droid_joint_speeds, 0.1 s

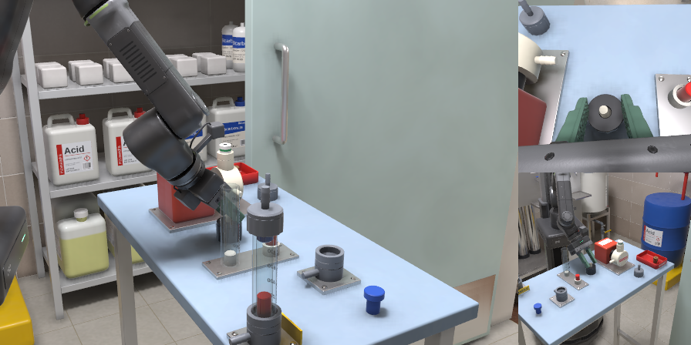R joints 13 41 102 87 26 62, 562 -14 53, 60 29 -74, 44 -90 0, 38. Torso joints 502. Camera 419 -1001 470, 19 93 -32, 98 -19 1

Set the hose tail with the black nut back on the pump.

[0.02, 0.01, -0.01, -0.02, 0.04, 0.02, 1.00, 0.000]
